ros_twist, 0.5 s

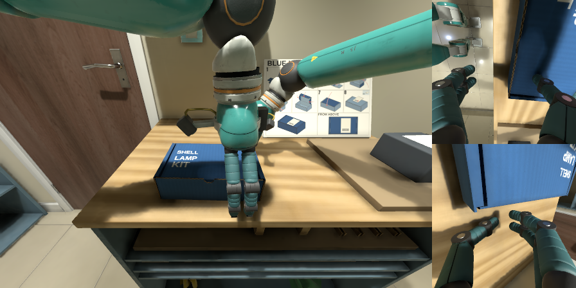R 576 -55 42, -3 58 -82, -4 82 58, 17, tips 0 -17 145, 12 16 146, -12 16 146. L 389 -37 81, -2 -7 -100, 100 1 -2, 99, tips 0 59 145, 12 -57 147, -12 -57 147. Base. Head 0 31. Camera 198 0 276, 85 0 -52, 0 -100 0

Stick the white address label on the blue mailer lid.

right_twist: {linear: {x: -0.047, y: -0.104, z: 0.174}, angular: {x: 0.46, y: 0.01, z: -0.07}}
right_gripper: {position: 0.023}
right_thumb: {thumb_x: 0.000, thumb_y: -0.006, thumb_z: 0.000}
right_index: {index_x: 0.000, index_y: 0.006, index_z: 0.000}
right_middle: {middle_x: 0.000, middle_y: 0.007, middle_z: 0.000}
left_twist: {linear: {x: 0.057, y: 0.115, z: 0.095}, angular: {x: -0.06, y: -0.16, z: -0.15}}
left_gripper: {position: 0.067}
left_thumb: {thumb_x: 0.000, thumb_y: -0.027, thumb_z: 0.000}
left_index: {index_x: 0.000, index_y: 0.038, index_z: 0.000}
left_middle: {middle_x: 0.000, middle_y: 0.042, middle_z: 0.000}
cmd_vel: {linear: {x: 0.000, y: 0.000}, angular: {z: 0.000}}
head: {pan: 0.00, tilt: 0.00}
